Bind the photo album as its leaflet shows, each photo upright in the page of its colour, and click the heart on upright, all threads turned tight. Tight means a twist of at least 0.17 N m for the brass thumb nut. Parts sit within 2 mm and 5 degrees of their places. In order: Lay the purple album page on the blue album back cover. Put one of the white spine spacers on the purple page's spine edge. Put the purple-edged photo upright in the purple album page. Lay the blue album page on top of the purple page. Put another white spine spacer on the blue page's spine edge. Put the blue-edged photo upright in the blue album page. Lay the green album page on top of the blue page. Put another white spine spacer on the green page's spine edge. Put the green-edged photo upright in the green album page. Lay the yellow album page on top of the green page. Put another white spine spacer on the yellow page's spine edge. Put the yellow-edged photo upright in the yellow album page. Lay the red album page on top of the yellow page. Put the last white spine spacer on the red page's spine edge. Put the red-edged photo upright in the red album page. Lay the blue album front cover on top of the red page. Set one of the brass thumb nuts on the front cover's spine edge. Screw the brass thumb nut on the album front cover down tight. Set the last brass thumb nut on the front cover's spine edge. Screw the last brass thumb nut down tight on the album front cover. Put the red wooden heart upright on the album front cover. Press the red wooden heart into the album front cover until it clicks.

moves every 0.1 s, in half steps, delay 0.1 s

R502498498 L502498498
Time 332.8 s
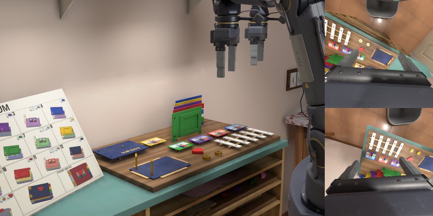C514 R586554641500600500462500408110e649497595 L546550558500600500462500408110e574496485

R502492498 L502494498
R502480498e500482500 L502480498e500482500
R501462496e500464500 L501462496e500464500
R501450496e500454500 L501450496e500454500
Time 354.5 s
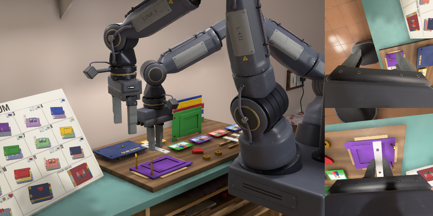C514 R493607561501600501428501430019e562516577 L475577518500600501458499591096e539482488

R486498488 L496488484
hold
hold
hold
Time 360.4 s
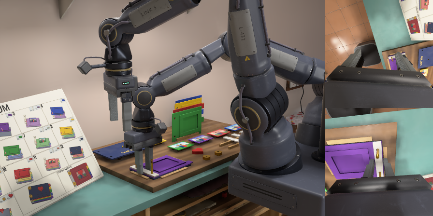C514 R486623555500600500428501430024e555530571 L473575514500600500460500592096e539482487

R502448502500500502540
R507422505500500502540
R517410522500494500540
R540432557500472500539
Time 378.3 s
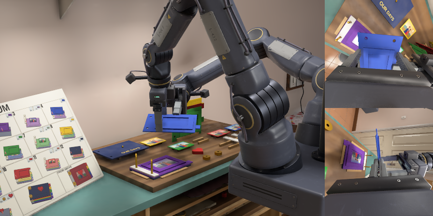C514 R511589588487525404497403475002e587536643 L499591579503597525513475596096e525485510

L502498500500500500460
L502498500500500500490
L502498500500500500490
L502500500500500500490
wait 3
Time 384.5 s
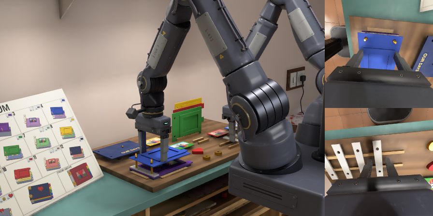C514 R566622624500600500428500430036e602494616 L492614561499600500431500572083e522490529

R502502498 L500510498
L500508498
L502510500
L502510500
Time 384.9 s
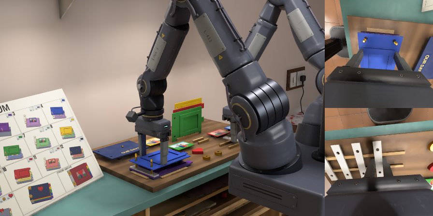C514 R566622624500600500428500430019e601494617 L492616561499600499431500572083e520491531

L502510498
L502510498
L502510500
L502510500
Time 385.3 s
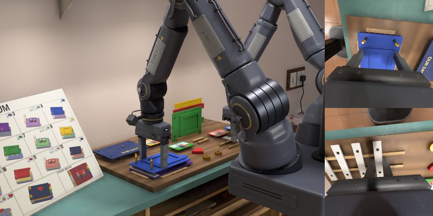C514 R566622624500600500428500430019e601494617 L492619561499600499431500572083e519492532

L502508500
L502504498
hold
hold
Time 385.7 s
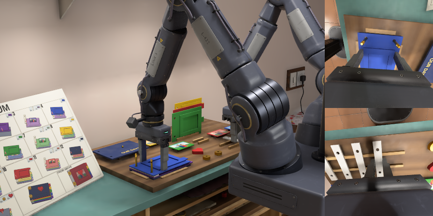C514 R566622624500600500428500430019e601494617 L492621561499600499431500572083e518493533

R500476498 L502498500500500500510
R495452495 L502496500500500500513
R481432480 L502476500
R463428465 L501450496
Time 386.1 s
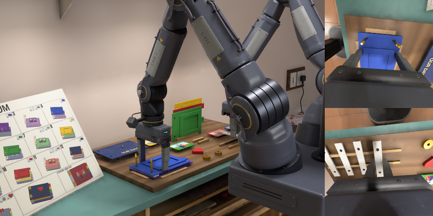C514 R565616623500600500428500431019e605492615 L492620561499600499431500572096e518493533

R435444440 L496422488500502500500
R415472423 L490406473500506500500e541460430
R403492412 L478406442500512500500e538464408
R399498409 L468414412500520500500e534474392
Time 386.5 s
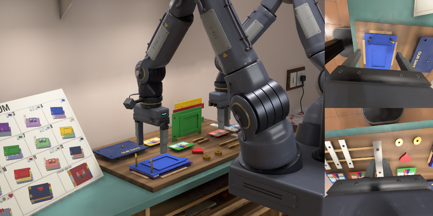C514 R550606610500600500428500430019e604489608 L491603558499600500433499574096e525486522

R401500411500498502500 L461424390500524498500
R403500410 L460428384500526498500
R403502412500500502500 L460432386498526500500
R403502412 L461434392498524500500
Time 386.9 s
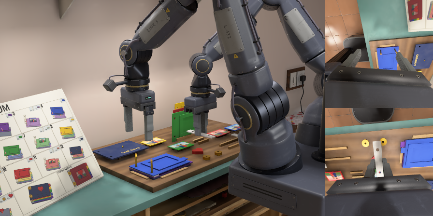C514 R528606591500600500429500430019e588494598 L482588535500600500446500584096e532482500

R401500413 L467444406498520500500
R401500411 L473454423500516500500
R406500416 L483468448500510500500
R408500420 L487476465
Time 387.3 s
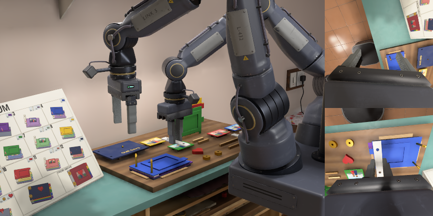C514 R507607573501600500428501430019e573503587 L475577517500600501458499591096e538482488

R421500428 L496486482498502500500
R435500440
R456500462 L504498499
R472500474
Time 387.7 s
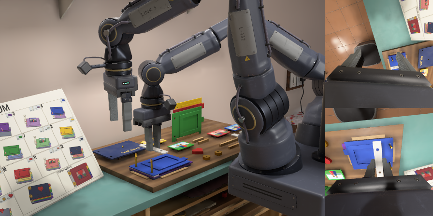C514 R491607559500600500428500430019e562516576 L474575514500600500460500591096e540482487

R486498488
hold
hold
hold
hold
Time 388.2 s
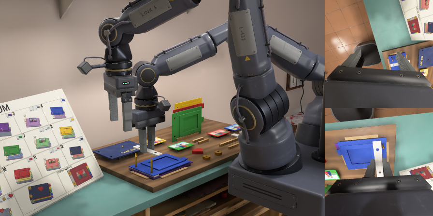C514 R488607557500600500428500430019e560520574 L474575514500600500459500591096e540482487

hold
R504498501 L504498501
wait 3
R502500498
R499502496
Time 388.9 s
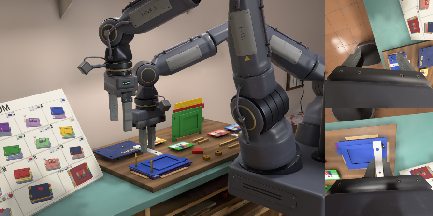C514 R488607557500600500428500430019e560520574 L474575514500600500459500591096e540482487

R497504494
R495504495
R495504493
R495504493
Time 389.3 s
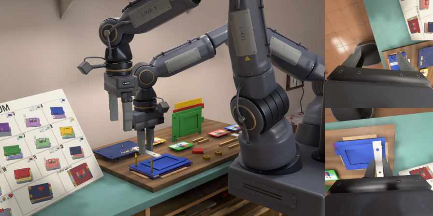C514 R487608556500600500428500430019e559521573 L474575514500600500459500591096e540482487

R495504493
R497504494
R499506496
R500506498
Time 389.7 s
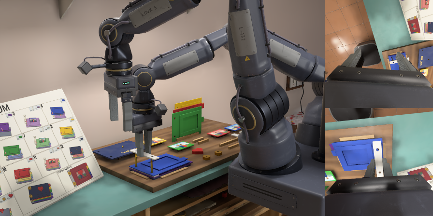C514 R486610555500600500428500430019e558523572 L474575514500600500459500591096e540482487

R502508500
R502510500
R502510502
R502510500
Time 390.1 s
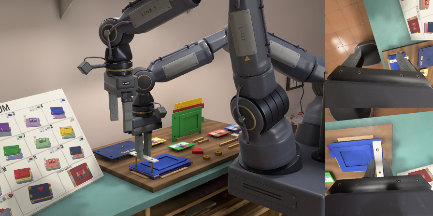C514 R485612555500600500428500430019e557525572 L474575514500600500459500591096e540482487

R504508499
R504508499
R502508500
R502510502
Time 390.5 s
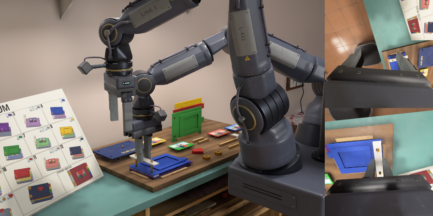C514 R486614555500600500428500430019e557526572 L474575514500600500459500591096e540482487

R502510502
R504510499
R504508499
R502508500
